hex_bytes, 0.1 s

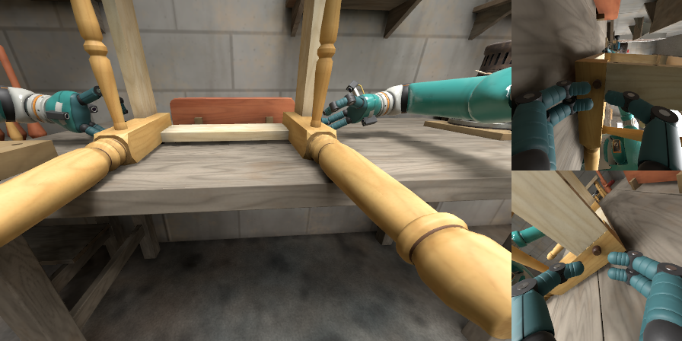R 163 63 489, -97 19 -15, -1 60 80, 29, tips 0 -25 129, 12 22 131, -12 22 131. L -302 61 456, 98 16 14, 17 -98 -6, 16, tips 0 19 130, 12 -15 130, -12 -12 129. Base. Head -5 23. Camera 797, 0 39 92, 100 0 0

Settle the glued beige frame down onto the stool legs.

8018047F9800800800C508008008008007EE7FC8007EE7FC7FF7FE7F6800800800C378008008008008008008007E8804800800800800800
